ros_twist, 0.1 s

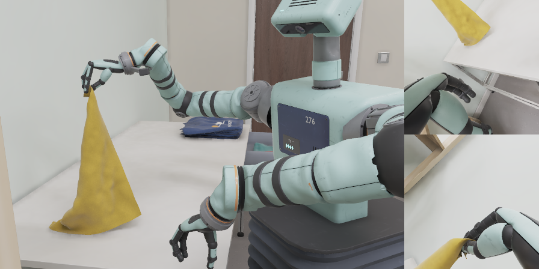R 541 -356 1221, 56 -6 -82, 81 -14 57, 0, tips 11 35 105, 18 39 104, 3 38 105. L 412 91 935, 0 0 -100, -56 83 0, 49, tips 12 -9 105, 18 -70 105, 3 -70 105. Base. Camera 667 692 1359, -39 -88 -25, -91 41 0

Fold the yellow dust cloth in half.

right_twist: {linear: {x: -0.020, y: 0.054, z: 0.095}, angular: {x: -0.19, y: -0.17, z: 0.32}}
right_gripper: {position: 0.000}
right_thumb: {thumb_x: 0.000, thumb_y: 0.000, thumb_z: 0.000}
right_index: {index_x: 0.000, index_y: 0.000, index_z: 0.000}
right_middle: {middle_x: 0.000, middle_y: 0.000, middle_z: 0.000}
left_twist: {linear: {x: 0.000, y: 0.000, z: 0.000}, angular: {x: 0.00, y: 0.00, z: 0.00}}
left_gripper: {position: 0.049}
left_thumb: {thumb_x: 0.000, thumb_y: 0.000, thumb_z: 0.000}
left_index: {index_x: 0.000, index_y: 0.000, index_z: 0.000}
left_middle: {middle_x: 0.000, middle_y: 0.000, middle_z: 0.000}
cmd_vel: {linear: {x: 0.000, y: 0.000}, angular: {z: 0.00}}
